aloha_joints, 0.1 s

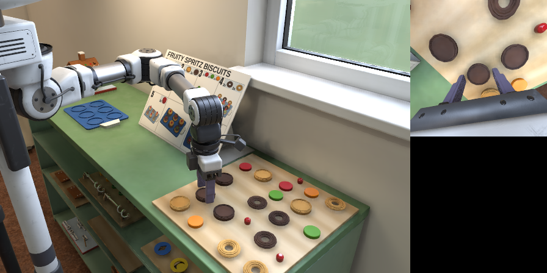R joints -6 89 93 122 93 88 97, 472 -337 32, 0 0 -100, -55 -84 0, 61. Torso joints 618. Camera -80 -787 560, 69 56 -46, 64 -77 0
[-0.099, 1.558, 1.629, 2.135, 1.615, 1.528, 1.685, 0.56, 0.618]

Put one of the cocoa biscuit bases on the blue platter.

[-0.098, 1.553, 1.638, 2.134, 1.625, 1.522, 1.684, 0.56, 0.618]
